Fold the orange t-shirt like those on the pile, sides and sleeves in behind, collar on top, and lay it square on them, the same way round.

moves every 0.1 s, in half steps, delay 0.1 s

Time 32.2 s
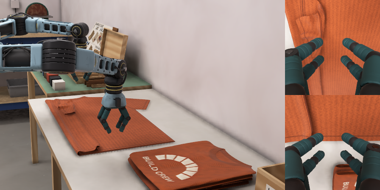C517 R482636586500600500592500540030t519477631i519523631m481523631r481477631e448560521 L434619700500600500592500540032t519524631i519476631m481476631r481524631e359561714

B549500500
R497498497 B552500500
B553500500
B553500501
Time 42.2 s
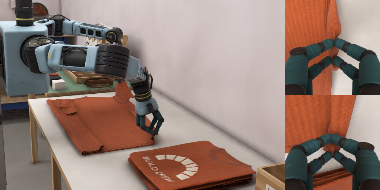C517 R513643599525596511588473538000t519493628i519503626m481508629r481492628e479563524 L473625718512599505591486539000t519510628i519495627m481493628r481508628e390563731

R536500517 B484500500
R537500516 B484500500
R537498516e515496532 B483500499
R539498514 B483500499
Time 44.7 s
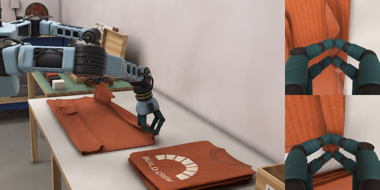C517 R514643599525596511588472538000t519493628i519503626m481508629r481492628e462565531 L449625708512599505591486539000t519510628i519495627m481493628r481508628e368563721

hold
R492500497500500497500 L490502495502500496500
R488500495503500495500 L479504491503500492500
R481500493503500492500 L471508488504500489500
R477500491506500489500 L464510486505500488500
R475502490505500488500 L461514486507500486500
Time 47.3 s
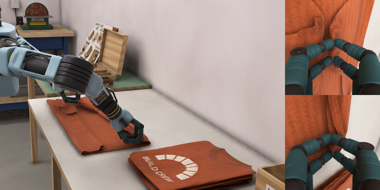C517 R499649593559577525571436530000t519493628i519503626m481508629r481492628e455571512 L424646697557579524573439531000t519511629i519496627m481493628r481508629e333573722

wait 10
R496500498 L495500497500500503500
L490500495497500508500
R495500497 L486500493495500512500
R495500497 L485500495493500516500
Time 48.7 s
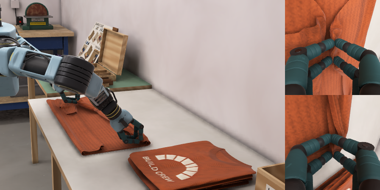C517 R499649593559577525571436530000t519493628i519503626m481508629r481492628e455571512 L423646697555581523574441532000t519511629i519496627m481493628r481508629e333573722

R495500497 L485500495493500516500
L486500493495500515500
R496500498
hold
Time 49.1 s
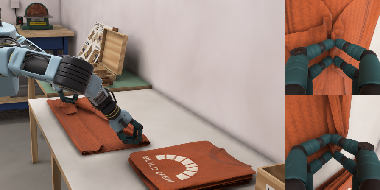C517 R498650592559577525571436530000t519493628i519503626m481508629r481492628e455571512 L421646696547586520579449534000t519510629i519496627m481493628r481508629e334572722

L496498498
hold
hold
hold
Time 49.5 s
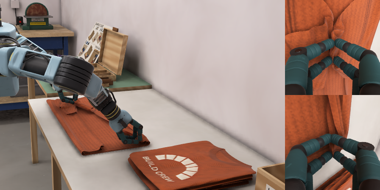C517 R498650592559577525571436530000t519493628i519503626m481508629r481492628e455571512 L420646696546586520579450534000t519510629i519496627m481493628r481508629e334572722

hold
R499498498t500516491i500478486m500471481r500528482 L499498498498500501500
R499496498498500501500t500513493i500482489m500475485r500524486 L499498498498500504500t500482491i500522486m500525484r500473483
R497496497498500504500t500509496i500488494m500481490r500517491 L499496498t500485493i500518490m500521488r500478487
R496496498t500507497i500491496m500484492r500514493 L496496498498500504500t500487494i500516491m500519490r500480489
R496494498498500504500t500503499i500496498m500489495r500510496 L496494498498500504500t500491496i500510495m500513494r500486493
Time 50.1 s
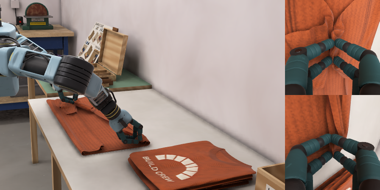C517 R498649592558578525571437531000t519493628i519503627m481508629r481492629e455571512 L420646695545587519580451534000t519510629i519495627m481493628r481508629e334572722

R496494498497500505500t500495501i500506502m500501500r500498500 L496494498497500505500t500501500i500497501m500499500r500499499
R495494497498500507500t500490503i500513504m500509502r500491502 L496494498498500507500t500507502i500488504m500490503r500508502
R495494497498500507500t500490502i500515504m500511502r500488502 L496494498497500508500t500511502i500483504m500486503r500513502
R495494497498500507500t500491502i500513503m500513502r500488502 L496494498498500507500m500487503
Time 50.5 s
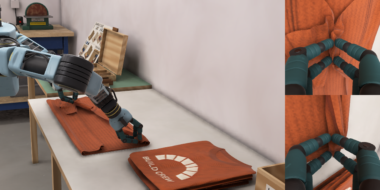C517 R497649592555580524573440532008t519486630i519510629m481512630r481488630e455570512 L420645695542589518582454535008t519514630i519490629m481489629r481511629e334572722

R496494498497500508500t500494501i500509501m500508501 L496494498498500507500t500506501i500490501m500491501r500509501
R496494498t500495500i500506500m500505500r500495500 L496494498498500507500t500504500m500495500
R496494498497500505500t500495500i500506500m500505500r500495500 L496494498498500507500t500505500i500495500m500495500r500505500
R496494498497500505500t500496500i500505500 L496494498497500505500
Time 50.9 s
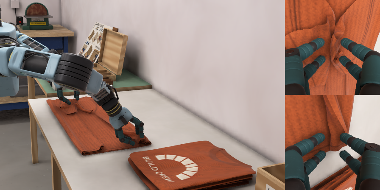C517 R497648592552582523576443532027t519478631i519521631m481522631r481478631e455569512 L419644695538591517584458536029t519523631i519478631m481478631r481522631e335571723

R496494498497500505500t500495500i500506500m500505500r500495500 L497494497497500505500t500505500i500495500m500495500r500505500
R496496498497500505500m500504500r500496500 L499494498497500505500t500503500
R496496498498500504500 L499496498
Lr500502500
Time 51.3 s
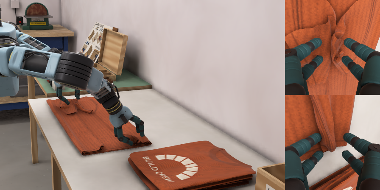C517 R496647592550584521577446533039t519473631i519527631m481527631r481473631e455568512 L419644695535592515585462536039t519528631i519473631m481473631r481527631e336571723

hold
hold
hold
R500500497497500508500 L500500500496500511500
R500502497493500519500 L503500500493500519500
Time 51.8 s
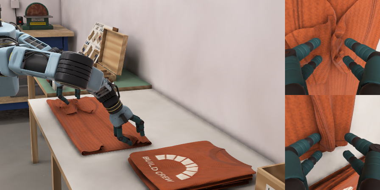C517 R496647592549585521578447534040t519472631i519528631m481528631r481472631e455568512 L419643695535593515585462536040t519528631i519472631m481472631r481528631e336571723

R502504499488500529500 L507500499486498530500
R500506500486500536500e518478537 L509502498484500537500e565490508
R501506502483500541500 L511502498481500543500e576488506
R502504499481500543500 L511502498481500545500e584488502
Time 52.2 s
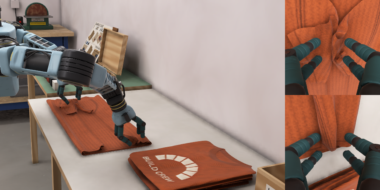C517 R496648591535592515585462537040t519472631i519528631m481528631r481472631e458565517 L420644695518598508590480539040t519528631i519472631m481472631r481528631e345570724

R502504499481500543500 L511502498481500545500
R500504500483500541500 L511500498482500544500
R498504501484500537500 L510500497483500538500
R497504500488500532500 L507500496486500533500
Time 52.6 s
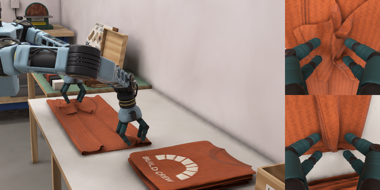C517 R496649591512599505591487539040t519472631i519528631m481528631r481472631e461565525 L421645695493600497592507539040t519528631i519472631m481472631r481528631e358569723

R490502498491500523500 L498500494490500522500
R485500495 L488500492495500512500
R477500491497500508500 L478500490
R473500487498500507500 L471500488500500503500
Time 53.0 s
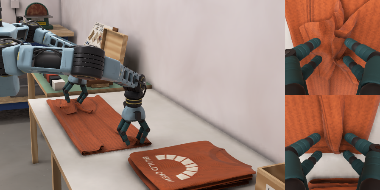C517 R495650591499600500592501540040t519472631i519528631m481528631r481472631e462565528 L421645694481598492590521539040t519528631i519472631m481472631r481528631e361569723

R469500485498500507500 L467498486500500503500
R467500486497500508500 L464500486
R466498485495500507500 L463500484498500504500
R463498484497500508500 L463500484
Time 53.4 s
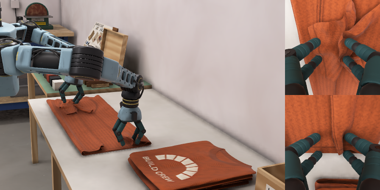C517 R490650589495600498592505540040t519472631i519528631m481528631r481472631e461566526 L416645692480598491590522539040t519528631i519472631m481472631r481528631e358570723

R463498484497500508500 L462498483
R464500483497500508500 L462498483498500504500
R466500485497500508500e498496494 L463498484
R469500485 L467500486
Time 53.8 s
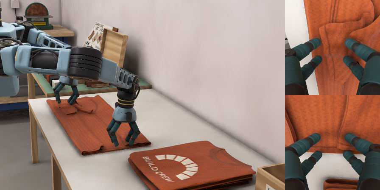C517 R484650586491600496591510540040t519472631i519528631m481528631r481472631e460565523 L410645689478597491589524538040t519528631i519472631m481472631r481528631e354570724

R471498488497500505500 L471500488
R475498490 L475498490498500501500
R477494491 L478494490500500497500
R481486493503500497500 L481486493502500493500
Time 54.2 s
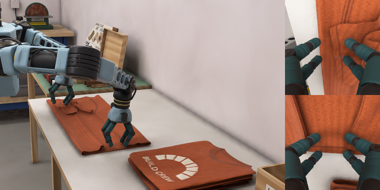C517 R480650584489599495591513539040t519472631i519528631m481528631r481472631e459565522 L405645687477597490589525538040t519528631i519472631m481472631r481528631e351570724

R478474495503500492500 L479476494504500489500
R477460498505500488500 L479464497507500486500
R474446501505500488500 L479452500508500485500
R475438505505500488500 L481444503508500485500
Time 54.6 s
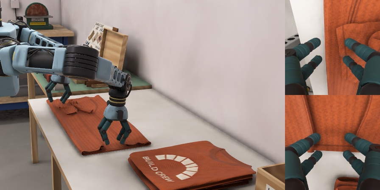C517 R476646584493600497591508540040t519472631i519528631m481528631r481472631e457563517 L402641687483598493590519539040t519528631i519472631m481472631r481528631e344569724

R478434508505500488500 L485440505507500486500
R482438510505500490500e490474488 L488444505505500488500
R488456508 L493460504
hold
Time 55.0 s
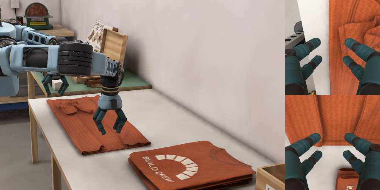C517 R473635585500600500592500540040t519472631i519528631m481528631r481472631e455559514 L400632687491600496591510540040t519528631i519472631m481472631r481528631e336568723

hold
L500498500
hold
hold
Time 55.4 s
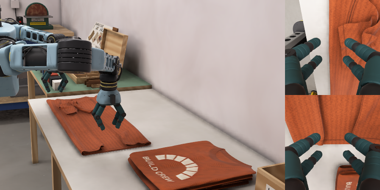C517 R473634586500600500592500540040t519472631i519528631m481528631r481472631e455558514 L400630688492600497591509540040t519528631i519472631m481472631r481528631e336568723

R491498511500494500500 L510498497500508500500
R483498523500486500500 L525500495499516498500
R475498535500478500500 L538500492499524498500
R471498543500472500500 L545500491499528498500
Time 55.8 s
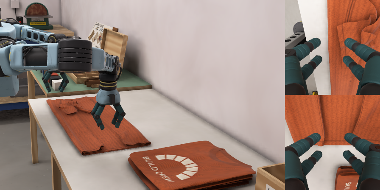C517 R471634588500600500590500544040t519472631i519528631m481528631r481472631e456558516 L402630687492600497593509535040t519528631i519472631m481472631r481528631e340568723

R467498547500468500500 L551500488500532497500e561488503
R463498553500464500500t500499500r500499500 L555500487500534497500t500501500i500499500m500499500e565486502
R459498556502462499500 L561500488499538496500e570488498
R457498561502460499500 L563502488499540496500e570492495
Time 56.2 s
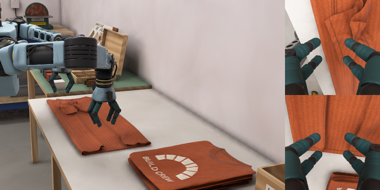C517 R467633595500600499582500557040t519472631i519528631m481528631r481472631e459557522 L410630686492600498598508520040t519528631i519472631m481472631r481528631e348566724

R455498565502458499500 L568502487499542496500e569492494
R455498568500456500500i500501500m500501500 L572502486499544496500r500501500
R454498569501454502500 L574500484499546496500
R452498570501452502500e511496577 L575500486499546496500
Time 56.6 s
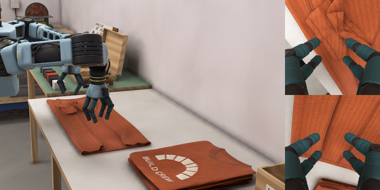C517 R459633606501600499564500577041t519471631i519528631m481528631r481471631e462557535 L423631684493600499600507494041t519529631i519471631m481471631r481528631e362565723

R449498573501452502500 L576500485499548496500
R449498573500452500500 L578502483499548496500
R448498574500450500500 L578502483499548496500
R449498573500450500500 L578502483499548496500
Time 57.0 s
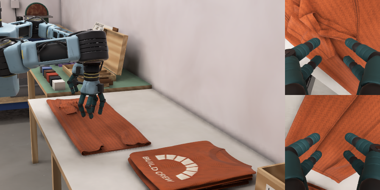C517 R451633618500600499541500591041t519471631i519529631m481529631r481471631e463556548 L435631682494600500594505467041t519529631i519471631m481471631r481529631e374564719

R449498573501452502500 L578502483499548496500
R449498573503452500500 L578500483500548494500
R451498571503454500500e487504574 L576500485500548494500
R452498570503454500500t500499500m500501500r500499500e483504575 L575500486500546494500t500501500i500499500m500499500
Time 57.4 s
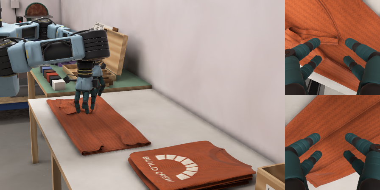C517 R443633631500600499515501599042t519471631i519529631m481529631r481471631e462558561 L448632680496600500582504443041t519529631i519471631m481471631r481529631e385565714

R452498567501456502500 L572502486499546496500
R455498565500456500500 L568502487499544496500
R457496561500458500500 L565500486499542496500
R460496558502460499500i500501500 L561500488499538496500r500501500
